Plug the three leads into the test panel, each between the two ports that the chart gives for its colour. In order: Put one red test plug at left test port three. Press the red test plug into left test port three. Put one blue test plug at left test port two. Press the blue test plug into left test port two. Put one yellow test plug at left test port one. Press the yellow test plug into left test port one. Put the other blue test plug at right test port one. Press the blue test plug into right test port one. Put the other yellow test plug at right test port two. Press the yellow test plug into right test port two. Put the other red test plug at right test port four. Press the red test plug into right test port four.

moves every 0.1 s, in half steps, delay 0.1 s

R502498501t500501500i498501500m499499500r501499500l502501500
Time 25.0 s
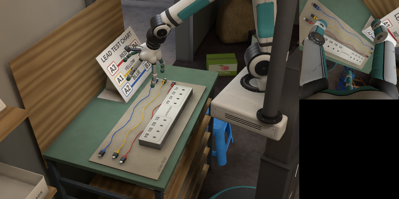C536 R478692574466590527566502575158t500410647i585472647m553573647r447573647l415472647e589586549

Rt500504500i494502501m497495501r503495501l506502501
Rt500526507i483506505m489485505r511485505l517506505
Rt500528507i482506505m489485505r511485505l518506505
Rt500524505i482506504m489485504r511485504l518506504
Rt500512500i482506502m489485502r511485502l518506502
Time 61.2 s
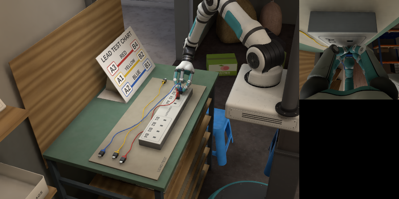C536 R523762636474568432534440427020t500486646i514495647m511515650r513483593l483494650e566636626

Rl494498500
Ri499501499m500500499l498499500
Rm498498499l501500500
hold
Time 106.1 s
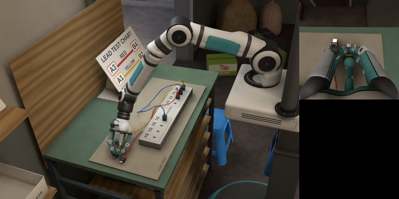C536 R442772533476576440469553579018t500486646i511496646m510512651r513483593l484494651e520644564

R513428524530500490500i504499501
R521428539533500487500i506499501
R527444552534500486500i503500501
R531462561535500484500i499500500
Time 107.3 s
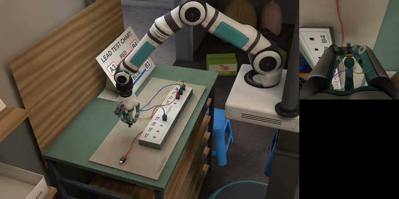C536 R459754570504600508477494597018t500486646i514495647m511512651r513483593l485494650e531622560

R536494560536500487500
R545494549535500484500
R557496533535502484500
R568498504535502484500
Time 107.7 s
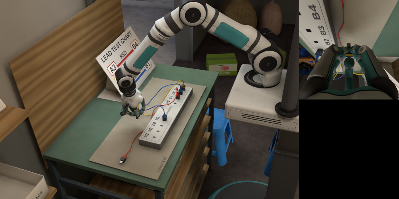C536 R469754581515594532475472593018t500486646i514495647m511512651r513483593l485494650e531622558

R573496476534500486500
R573496457534500486500
R569498448534500486500
R564504448534500486500
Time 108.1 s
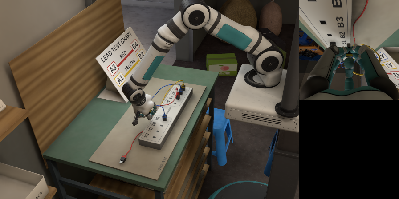C536 R484753573523581554471452583018t500486646i514495647m511512651r513483593l485494650e532622547

R559512454531500488500
R542522469520502491500
R523524486511502493500
R510516495
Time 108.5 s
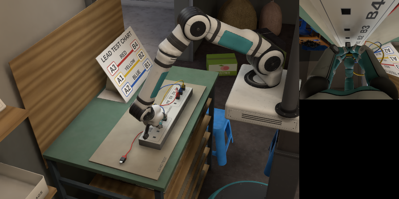C536 R492757567529569567468441574018t500486646i514495647m511512651r513483593l485494650e529628538

R505508499
hold
hold
R502498501
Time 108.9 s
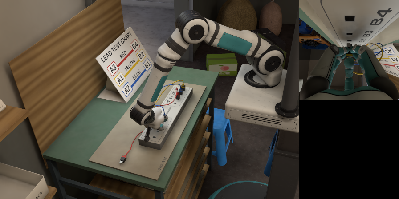C536 R493758566529568567468441574018t500486646i514495647m511512651r513483593l485494650e528629537

hold
Rm496497497l505503497
Rm490491494l513506493
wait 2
Rm490492494
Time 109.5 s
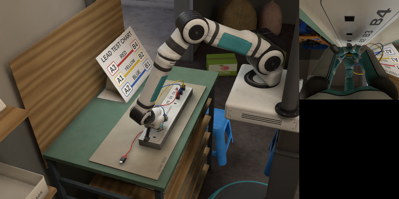C536 R493758566529568567468441574018t500486646i514495647m511512650r513483593l486494650e528629537

hold
hold
hold
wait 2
R502502501501500505500
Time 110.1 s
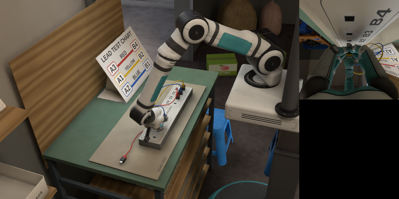C536 R493758566529568567468441574018t500486646i514495647m511511650r513483593l486494650e528629537

R502504501502500508500
R503504499501500505500
R502504501
R502504501
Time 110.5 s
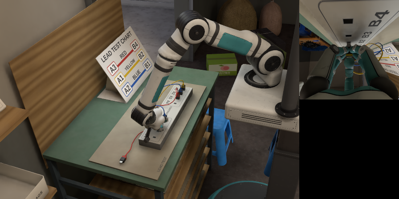C536 R493759566527569568470439574018t500486646i514495647m511511650r513483593l486494650e528629537

R502504501
R502502501
R501502503
R502500501
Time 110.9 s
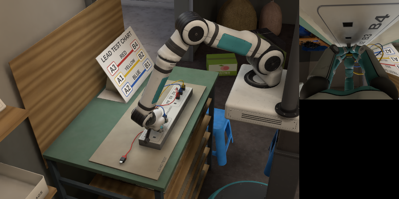C536 R492760566527569568470439574018t500486646i514495647m511511650r513483593l485494650e528630537

R505500499
R504502500
R502504501
R502506501
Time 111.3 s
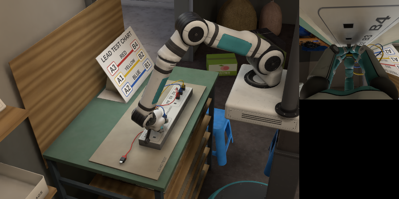C536 R492761566527568568470439573018t500486646i514495647m511512650r513483593l485494650e528631537

R503508502
R503508502
R503508502
hold
